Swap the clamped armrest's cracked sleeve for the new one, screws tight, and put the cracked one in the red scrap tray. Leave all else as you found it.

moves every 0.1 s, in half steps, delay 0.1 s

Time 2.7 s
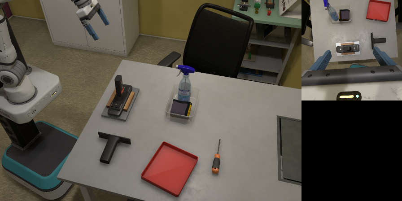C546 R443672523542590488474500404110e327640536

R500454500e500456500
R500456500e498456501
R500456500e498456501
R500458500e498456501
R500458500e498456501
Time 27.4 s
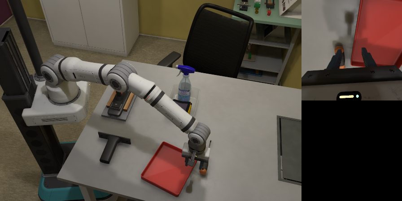C546 R541782424499600500404499528051e467687465

B523500500
B531500501
B533500502
B530500503
B522500504
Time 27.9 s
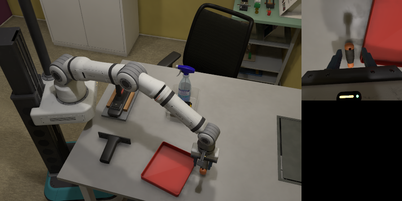C546 R552783423499600500404499529051e478687466

hold
hold
hold
hold
hold
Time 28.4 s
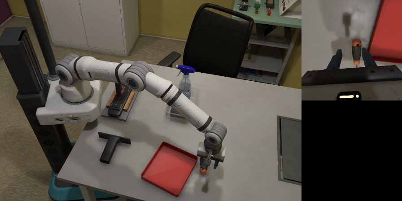C546 R557782424499600500404499529051e484687466

hold
R497502503500500500495 B500500500
R490516519500504500500
R482534532499508498500
R485542527499508498500
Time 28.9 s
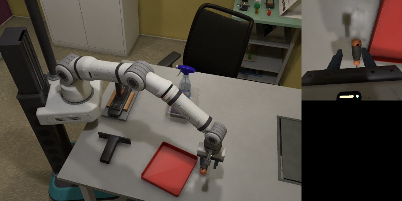C546 R557784425499600500405499530046e484686467

R492544512
R498548501
R499546498
R499534498500500500497
R500522500
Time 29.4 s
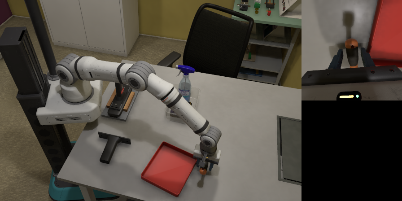C546 R555795429500600500406500533046e485688467

R500510500
hold
hold
R500498500500500500495
hold
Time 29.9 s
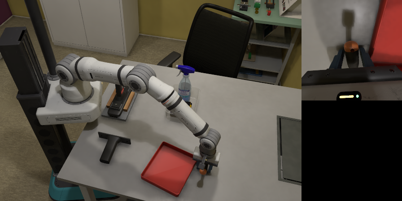C546 R555798429500600500406500533043e486690467

R500500500500500500495
R500500500
R500500500500500500495
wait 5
R500472500500500500492
R500446500
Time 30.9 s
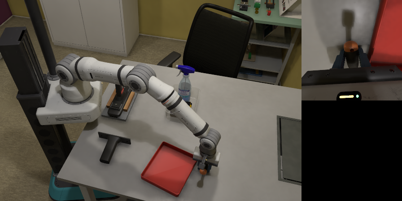C546 R555798429500600500406500533033e486691467

R500426500
R498434501
R500456500
hold
hold
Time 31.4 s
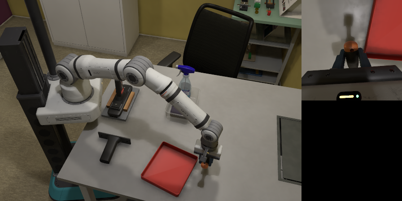C546 R555784429500600500406500533033e483682468

hold
hold
hold
B497500500
B488500500
B474500500
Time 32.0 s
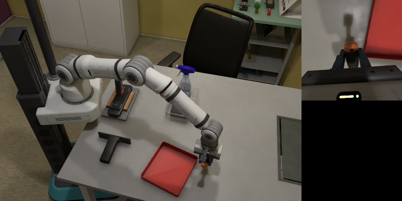C546 R554784429499600500406499533033e483682468

B462500500
R496496500501500497500 B452500499
B445500499
B442500499
B444500499
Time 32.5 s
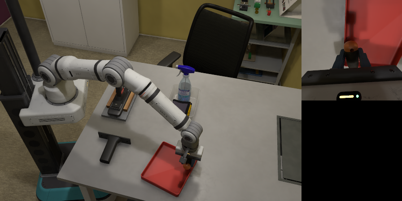C546 R532784427500600500406500533033e463681467

B449500499
B457500499
B469500499
B483500499
hold
